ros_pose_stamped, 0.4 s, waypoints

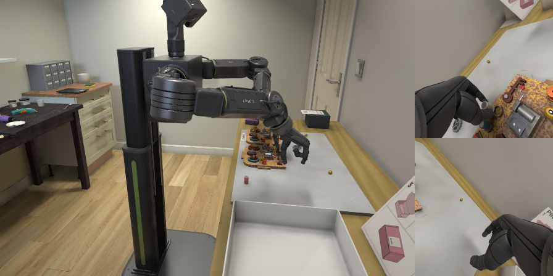R 483 -277 948, 0 1 -100, 98 18 0, 27, tips 13 12 105, 13 67 105, 6 36 63, -8 34 55, -18 32 50. L 472 4 883, 0 0 -100, -97 25 0, 3, tips 13 -28 104, 13 -50 105, 6 -38 52, -8 -35 47, -18 -35 43. Base. Camera 348 -1101 1314, -15 93 -35, 99 16 0
right_pose: {position: {x: 0.4830, y: -0.2773, z: 0.9482}, orientation: {x: -0.642, y: -0.767, z: -0.003, w: 0.003}}
right_gripper: {position: 0.0272}
right_thumb: {thumb_x: 0.0130, thumb_y: 0.0117, thumb_z: 0.1045}
right_index: {index_x: 0.0127, index_y: 0.0665, index_z: 0.1052}
right_middle: {middle_x: 0.0056, middle_y: 0.0364, middle_z: 0.0626}
right_ring: {ring_x: -0.0083, ring_y: 0.0336, ring_z: 0.0555}
right_little: {little_x: -0.0177, little_y: 0.0325, little_z: 0.0503}
left_pose: {position: {x: 0.4720, y: 0.0043, z: 0.8831}, orientation: {x: -0.612, y: 0.791, z: -0.001, w: 0.001}}
left_gripper: {position: 0.0032}
left_thumb: {thumb_x: 0.0130, thumb_y: -0.0282, thumb_z: 0.1042}
left_index: {index_x: 0.0130, index_y: -0.0505, index_z: 0.1053}
left_middle: {middle_x: 0.0058, middle_y: -0.0375, middle_z: 0.0523}
left_ring: {ring_x: -0.0080, ring_y: -0.0352, ring_z: 0.0471}
left_little: {little_x: -0.0181, little_y: -0.0349, little_z: 0.0428}
base: {forward: 0.0000, left: 0.0000, turn_left: 0.000}

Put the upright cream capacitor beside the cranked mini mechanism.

right_pose: {position: {x: 0.4830, y: -0.2772, z: 0.9486}, orientation: {x: -0.642, y: -0.767, z: -0.003, w: 0.003}}
right_gripper: {position: 0.0276}
right_thumb: {thumb_x: 0.0131, thumb_y: 0.0113, thumb_z: 0.1045}
right_index: {index_x: 0.0127, index_y: 0.0665, index_z: 0.1053}
right_middle: {middle_x: 0.0056, middle_y: 0.0364, middle_z: 0.0627}
right_ring: {ring_x: -0.0083, ring_y: 0.0337, ring_z: 0.0555}
right_little: {little_x: -0.0174, little_y: 0.0324, little_z: 0.0504}
left_pose: {position: {x: 0.4668, y: 0.0004, z: 0.8748}, orientation: {x: -0.611, y: 0.792, z: -0.001, w: -0.002}}
left_gripper: {position: 0.0000}
left_thumb: {thumb_x: 0.0139, thumb_y: -0.0407, thumb_z: 0.1003}
left_index: {index_x: 0.0146, index_y: -0.0393, index_z: 0.1013}
left_ring: {ring_x: -0.0081, ring_y: -0.0354, ring_z: 0.0469}
left_little: {little_x: -0.0176, little_y: -0.0341, little_z: 0.0434}
